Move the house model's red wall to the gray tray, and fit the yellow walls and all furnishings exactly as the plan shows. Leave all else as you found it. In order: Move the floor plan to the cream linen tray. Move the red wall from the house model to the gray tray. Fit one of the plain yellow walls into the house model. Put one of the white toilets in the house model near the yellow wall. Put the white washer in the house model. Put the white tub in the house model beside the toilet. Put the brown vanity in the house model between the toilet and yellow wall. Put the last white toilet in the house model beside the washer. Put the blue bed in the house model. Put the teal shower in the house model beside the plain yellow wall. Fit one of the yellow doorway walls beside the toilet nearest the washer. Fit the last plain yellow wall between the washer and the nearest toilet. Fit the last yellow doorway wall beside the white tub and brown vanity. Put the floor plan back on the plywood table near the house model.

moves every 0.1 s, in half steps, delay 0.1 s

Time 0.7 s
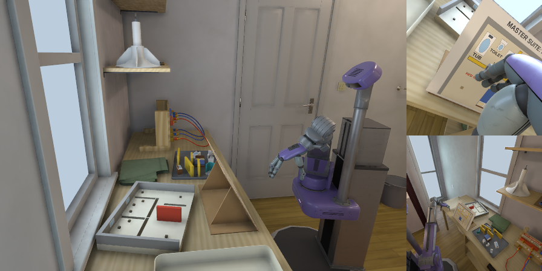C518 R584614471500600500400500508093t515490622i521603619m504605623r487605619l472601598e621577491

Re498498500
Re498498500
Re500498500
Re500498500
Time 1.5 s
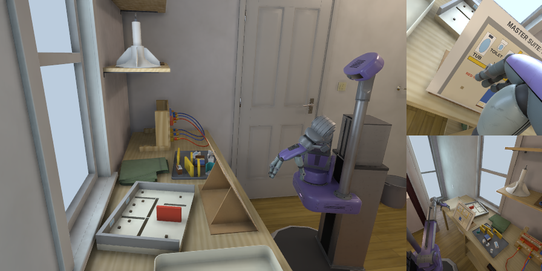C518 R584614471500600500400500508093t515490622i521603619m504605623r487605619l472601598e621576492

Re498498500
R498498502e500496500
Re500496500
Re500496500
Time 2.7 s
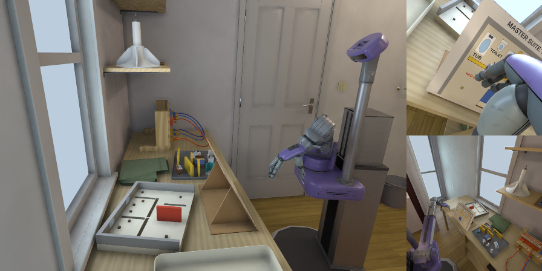C518 R584614471500600500400500508093t515490622i521603619m504605623r487605619l472601598e622574493

Re502494500
Re500494500
Re502494500
Re502494500
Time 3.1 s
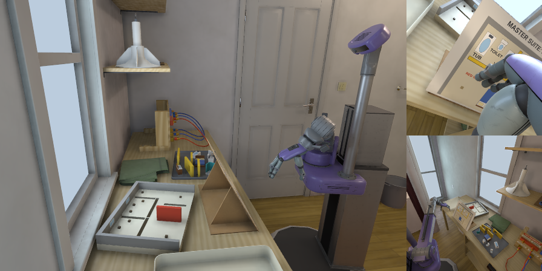C518 R584614471500600500400500508093t515490622i521603619m504605623r487605619l472601598e622572494

Re502494500
Re500494500
Re500494500
Re502492500
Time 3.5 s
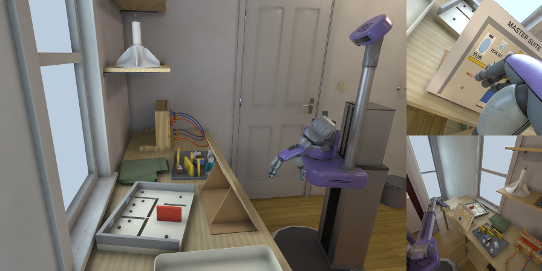C518 R584614471500600500400500508093t515490622i521603619m504605623r487605619l472601598e622571494

Re502492500
Re502492500
Re502492500
Re500492500
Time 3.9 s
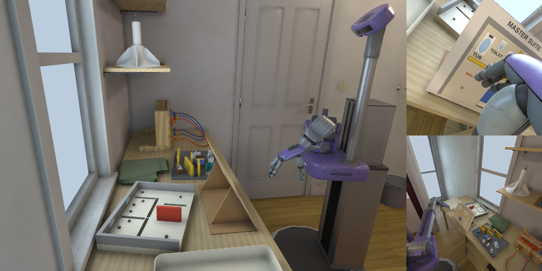C518 R584614471500600500400500508093t515490622i521603619m504605623r487605619l472601598e623569495

Re500492500
Re500492500
Re500492500
Re500492502
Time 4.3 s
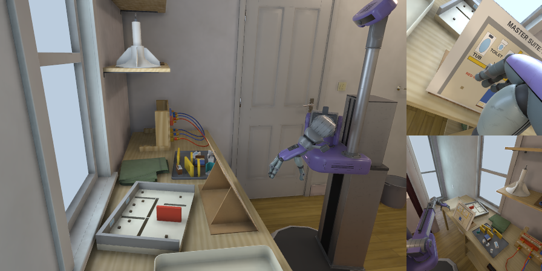C518 R584614471500600500400500508093t515490622i521603619m504605623r487605619l472601598e623567495

Re500492500
Re500494500
R500496502e500494498
Re500494500
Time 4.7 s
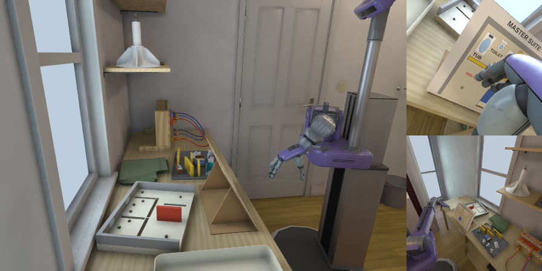C518 R584614471500600500400500508093t515490622i521603619m504605623r487605619l472601598e623566495

Re500494500
Re500496500
Re500496500
Re500496500
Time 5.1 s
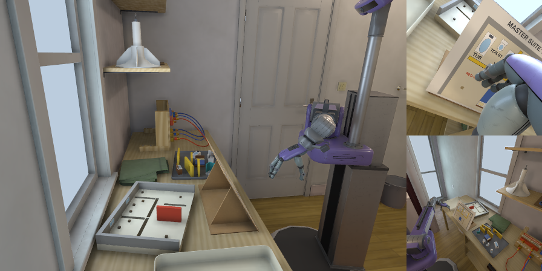C518 R584614471500600500400500508093t515490622i521603619m504605623r487605619l472601598e623565495

R500496502e500496500
Re500496500
hold
hold
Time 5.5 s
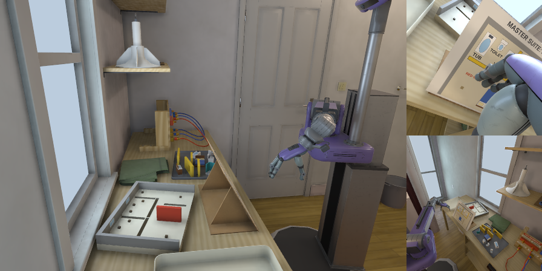C518 R584613471500600500400500508093t515490622i521603619m504605623r487605619l472601598e623565495

hold
hold
B500501500
B502507500
B504517500
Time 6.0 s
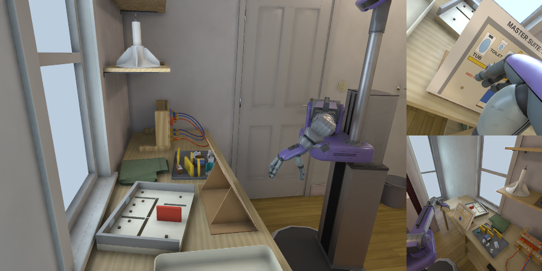C518 R584613470500600500400500508093t515490622i521603619m504605623r487605619l472601598e623565494

B507528500
B510538499
B512546499
B513553500
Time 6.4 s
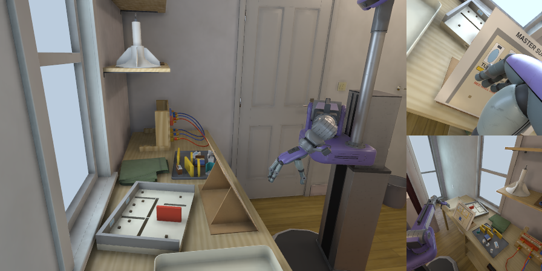C518 R579613457500600500400500508093t515490622i521603619m504605623r487605619l472601598e617565479

B514559500
B516562499
B516562499
B515562499
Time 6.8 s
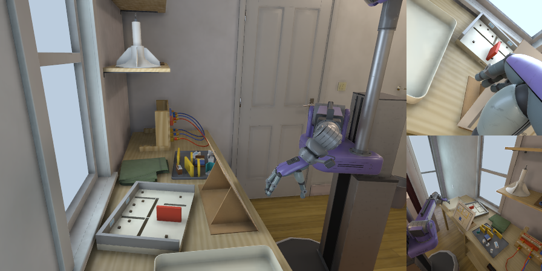C518 R569613428500600500400500508093t515490622i521603619m504605623r487605619l472601598e608565453

B515559499
B514553500
B511546500
B509538499
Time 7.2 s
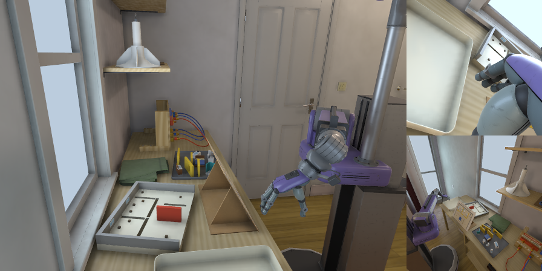C518 R562613407500600500400500508093t515490622i521603619m504605623r487605619l472601598e600564430

B507528499
B504517500
hold
hold
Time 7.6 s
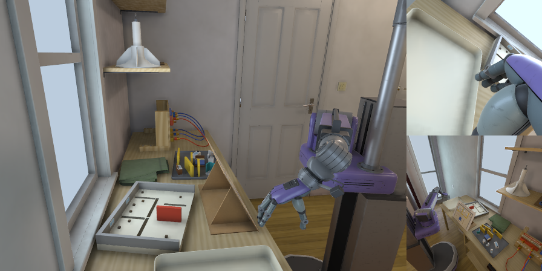C518 R558613397500600500400500508093t515490622i521603619m504605623r487605619l472601598e597564422

hold
hold
R496498503
R483484523500498498500t500504500i500497501m500496500r500496500l500498501
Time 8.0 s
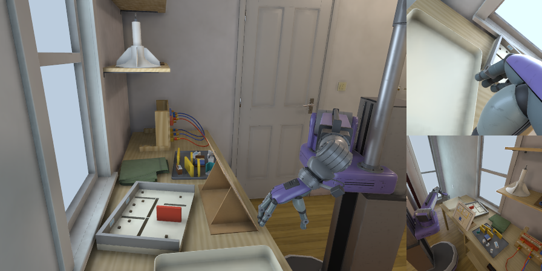C518 R559613397500600500400500508093t515490622i521603619m504605623r487605619l472601598e597564422

R467470544499498494500t500507500i500494502m500493500r500493500l500495503
R451458563498496490500t500510500i500491503m500490500r500490500l500493504
R441454572500496490500t500511500i500490503m500489500r500490500l500494503
R438450579500496488500t500511500i500489502m500489500r500489500l501493503
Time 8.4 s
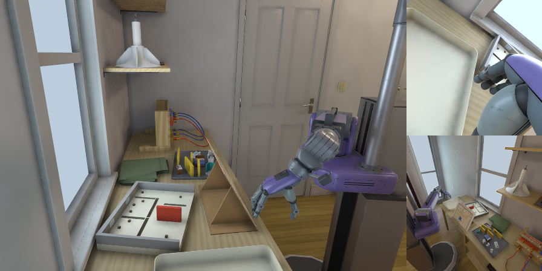C518 R551607407505600500400505506084t515498622i521596621m504597623r488597620l472596601e588557432

R436450579500494488500t500511500i500489501m500489500r500489500l501492503
R438452581500494488500t500510500i500489501m500489500r500489500l501491503
R441458585500494486500t500507500i500490500m500488500r500489500l500490503
R443462588500494486500t500506500i500494500m500493500r500490500l500491502
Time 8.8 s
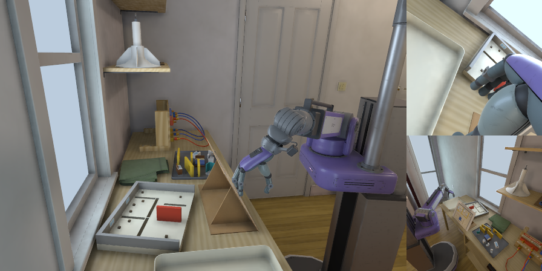C518 R539597423514599500401514502057t515511622i521583623m504583623r488583620l473586605e574548447

R444466590500494486500t500505500m500495500r500496500l500492502
R448470592502494486500t500506500i500496500m500497500r500497500l500498501
R451476595502494486500t500497500i500498500m500498500l500498500
R453482599502494486500t500502499i500494500m500496499l500499500
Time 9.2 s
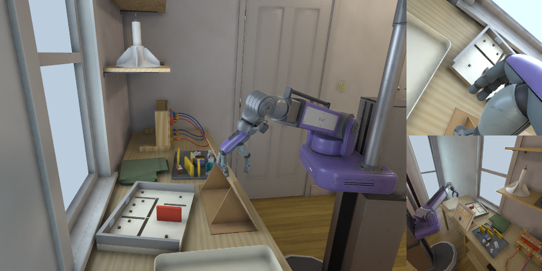C518 R526590444526596501404526497044t515517622i521576623m504576623r488576620l472579607e560542462

R456486602502492486500t500499500i500499500m500499500
R460492604502492486500t500503500
R462498605502494486500t499500500i500501500
R468506604502494486500t500507499i500497500m500498500
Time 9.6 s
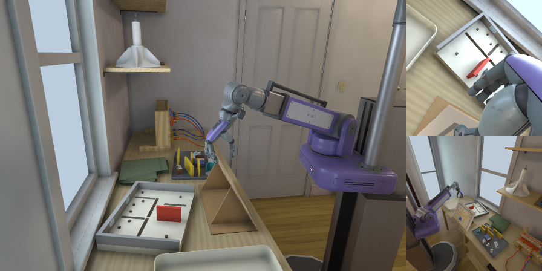C518 R519589462535593502407536493043t515517622i521575623m504575623r488576620l472577607e547539479

R472510604502494486500t500502500i499500500m500501500
R477516605502494488500t500502500i500501500m500501500l500499500
R477518605504494487500i500502500m500501500
R480522603504496489500l500501500
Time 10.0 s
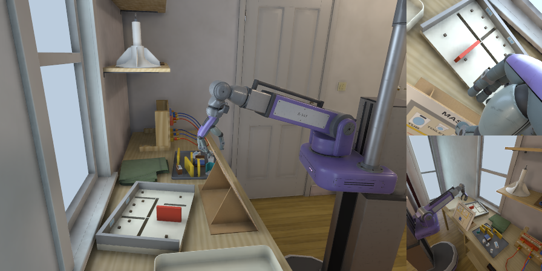C518 R513591484544589505411545489040t515520622i521575623m504575623r488576620l472577607e538541496

R483520596503496491500l500501500
R489516579501496492500
R492512560501496494500
R494508535
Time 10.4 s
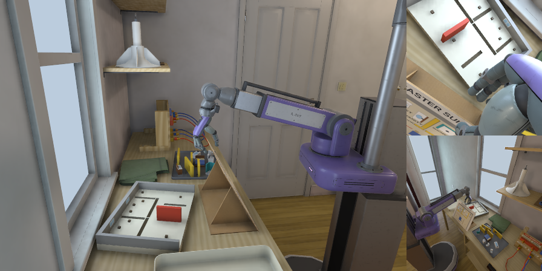C518 R510595502551586507415551487040t515520622i521575623m504575623r488576620l472578607e532544509

hold
hold
hold
hold
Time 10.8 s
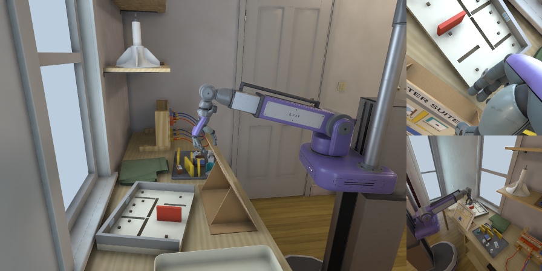C518 R509596505551586508415552487040t515520622i521575623m504575623r488576620l472577607e531545510

R502498502
R503496504
hold
hold
R502498502
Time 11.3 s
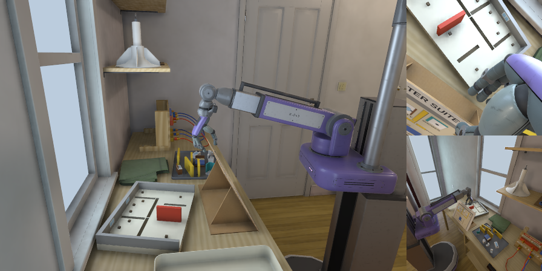C518 R509596505551586508415551487040t515520622i521575623m504575623r488576620l472577607e531544510

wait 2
R519524505
R535550506
R544566509
R544570509502500500500
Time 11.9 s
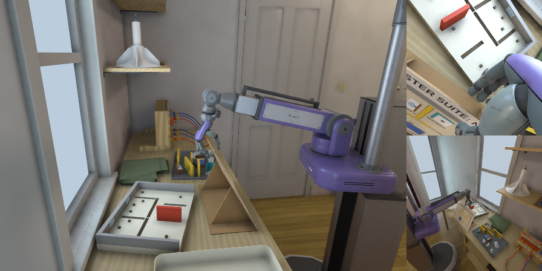C518 R515604506551586508415551487040t515520622i521575623m504575623r488576620l472577607e537552511

R538560508
R527542506
R515522504
hold
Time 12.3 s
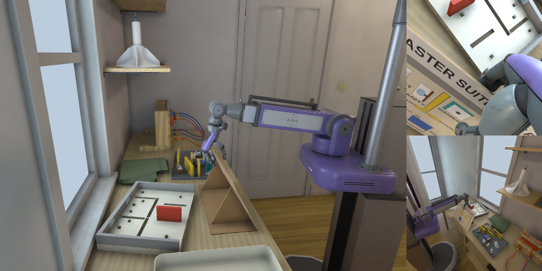C518 R521614507551586508415552487040t515520622i521575623m504575623r488576620l472577607e543560512

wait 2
Rt500503500i500496500m500496500r500495500l500491501
Rt500505500i500495500m500495500r500494500l500489501
Ri500495500m500495500r500494500l500491500
Rt500504500i500495500m500495500r500494500l501497500
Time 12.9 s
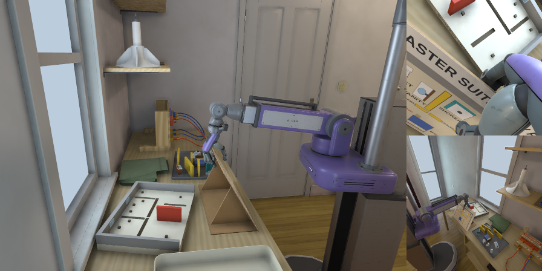C518 R521614507551586509415552487033t515523622i521571623m504571623r488571620l472569608e543560512

Rt500504500i500495500m500495500r500494500l500499500
Rt500504500i500495500m500495500r500494500l500496500
Rt500504500i500495500m500495500r500494500l500494500
Rt500504500i500495499m500495500r500494500l500493500
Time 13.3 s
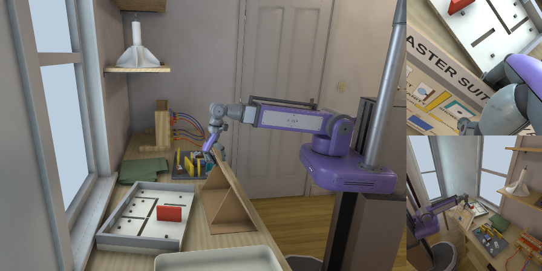C518 R521614507551586509415552487023t515528622i521566623m504565623r488564620l472565608e543560512

Rt500505500i500495499m500495500r500494500l500494500
Rt500505500i500496499m500495500r500494500l500493499
Rt500505500i500499500m500495500r500494500l500494499
Rt500505500m500495500r500494500
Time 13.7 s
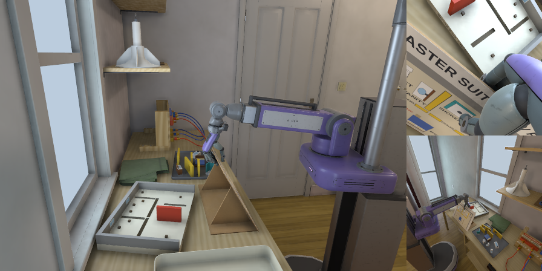C518 R521614507551586509415552487011t515534622i521560622m504559623r488556620l472556607e543560512

Rt500505500m500495500
Rt500505500i500499500m500495500r500498499
Rt500505500m500496500
Rt500500499i500498500m500497500
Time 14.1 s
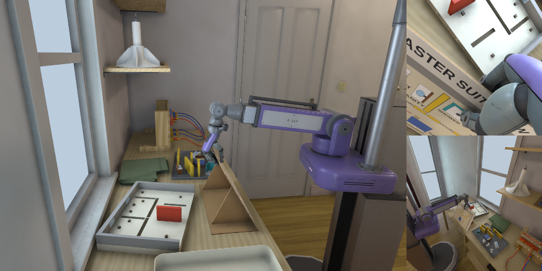C518 R521614507551586508415552487005t515538622i521560622m504554623r487553620l472554607e543560512

Rt500500499i500496499m500500499
Ri500496499l501504501
Ri500496499
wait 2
Ri500497499
Rt500503499i500501500l500499500
Rt501508497i500499499m500498499
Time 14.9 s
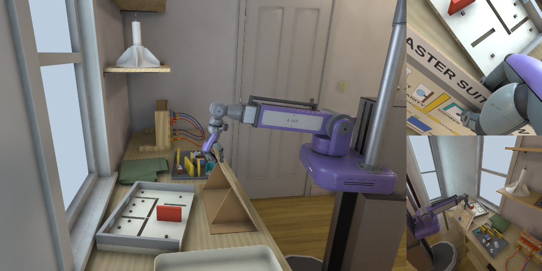C518 R521614507551586509415552487002t515537622i521554621m504554623r487553619l473558608e543560512

hold
Ri500498500r500499499
Rt500506498r500498499
hold
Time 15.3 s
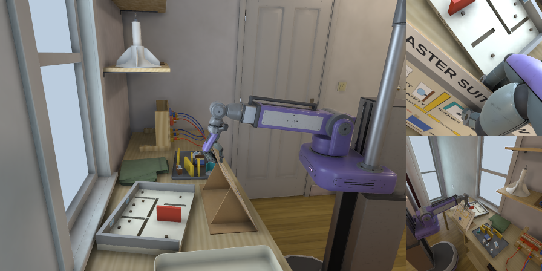C518 R521614507551586509415552487000t515539621i521554621m504554623r487553619l473557608e543560512

Ri500498499r501499500
R504498501t501508498i500496499m500497499
R515492504t501512495i499494498m500495498r501498499
R527484506t501513495r500497499
R540472508t501513495i499493498m501494498
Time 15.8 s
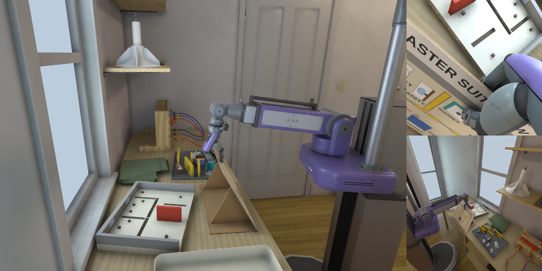C518 R523613507551586508415552487000t515540621i520554621m504554623r488553619l473557608e546559512

R535468506
R521478505
hold
hold
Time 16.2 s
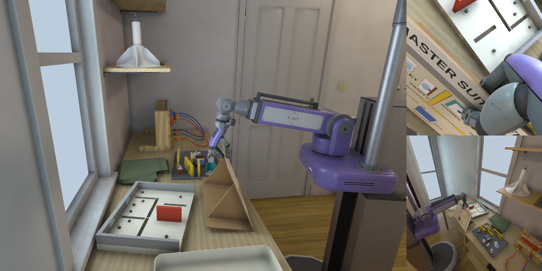C518 R528609508551586508415552487000t515540622i520554621m504553623r488551619l473557608e550556513

hold
R500476502
R500452500
R499426494
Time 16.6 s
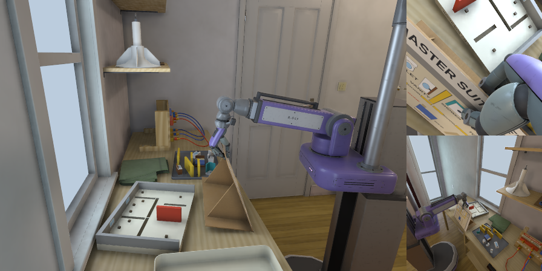C518 R528606508551586508415552487000t515540622i520554621m504553623r488551619l473557608e550552513

R500412486
R502402477
R505404467
R505420446
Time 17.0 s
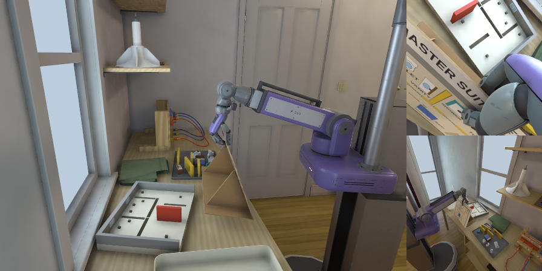C518 R528586503550586509415551487000t515540622i520554621m504553623r488551619l473557608e549537509

R508438424
R508456410
R507468404
R508478399
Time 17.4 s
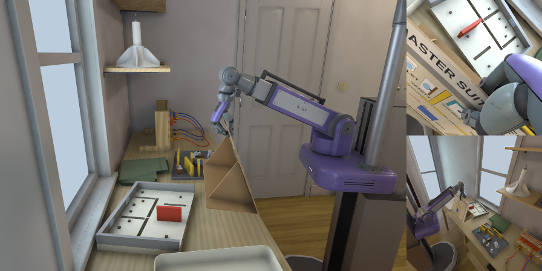C518 R529576488551586509415551487000t515540622i520554621m504553623r488551619l473557608e549528494

R508484399
R508488399
R508490399
R508492399
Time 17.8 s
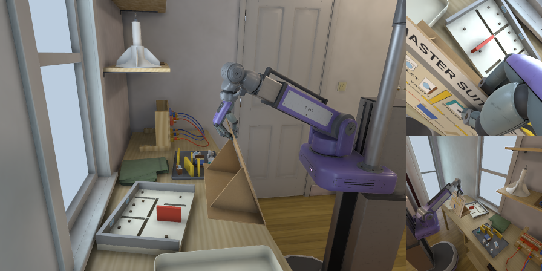C518 R530574466551586509415552487000t515540622i520554621m504553623r488551619l473557608e549526476

R506494400
R506496400
R508496399
R508496399
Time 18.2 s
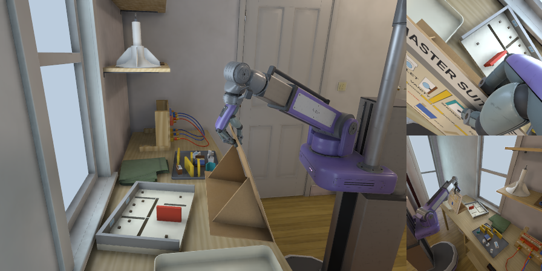C518 R532573442551586509415552487000t515540622i520554621m504553623r488551619l473557608e549525458

R508496399
R506498400
R506500400
R508502399
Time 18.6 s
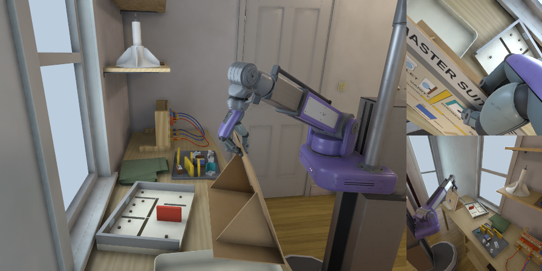C518 R533573424551585509415552487000t515540622i520554621m504553623r488551619l473557608e549524439

R508502399
R506504402
R506508402
R507516404
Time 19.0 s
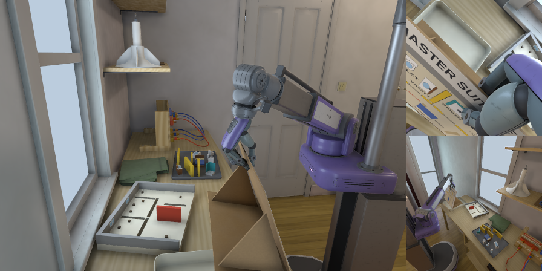C518 R534574402551585509415552487000t515540622i520554621m504553623r488551619l473557608e548525420

R508520412496500501500
R507520430
R504516451
R502508473
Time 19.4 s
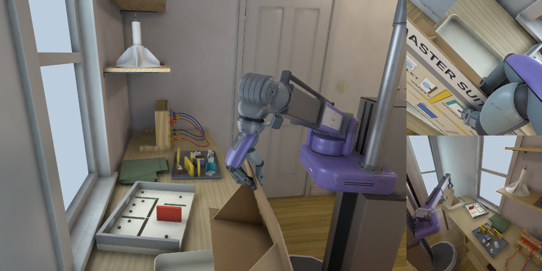C518 R536579384551586508415552487000t515540622i520553621m504553623r488551619l473557608e549528406

hold
hold
hold
hold
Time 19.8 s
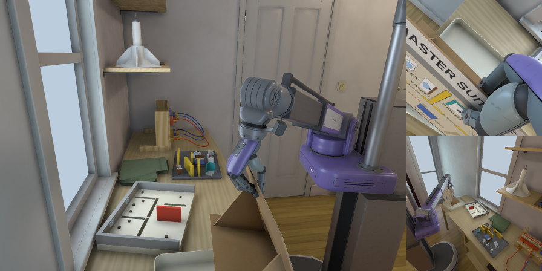C518 R536579383551586508415552487000t515540622i520554621m504553623r488551619l473557608e549529405

hold
hold
R501496504
hold
